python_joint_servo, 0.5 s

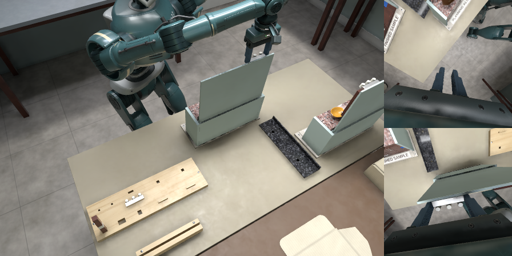R joints 121 -13 -101 44 -55 100 -98, 480 95 383, -1 0 -100, -42 -91 0, 71. L joints 126 64 -96 100 111 -113 -51, 398 342 380, 0 -1 -100, -100 0 0, 18. Torso joints 382. Base. Camera 764 -686 1039, -35 48 -81, 81 59 0
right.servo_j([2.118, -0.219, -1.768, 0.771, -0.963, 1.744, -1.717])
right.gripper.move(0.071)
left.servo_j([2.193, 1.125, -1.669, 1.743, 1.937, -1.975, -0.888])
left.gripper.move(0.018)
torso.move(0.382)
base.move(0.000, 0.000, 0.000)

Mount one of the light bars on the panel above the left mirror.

right.servo_j([2.108, -0.207, -1.771, 0.816, -0.967, 1.718, -1.693])
right.gripper.move(0.065)
